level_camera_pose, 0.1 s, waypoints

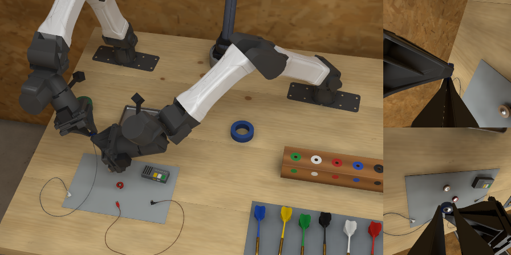R -280 1073 900, 40 86 -32, 91 -36 18, 17. L -269 1078 880, -92 38 13, 38 93 -1, 3. Camera 1172, -2 76 64, 100 3 0
R430768475540586468591464518017 L433769470408538513538593499003

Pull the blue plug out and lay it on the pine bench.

R430770482541589478591461512007 L433770463408538503538592500000
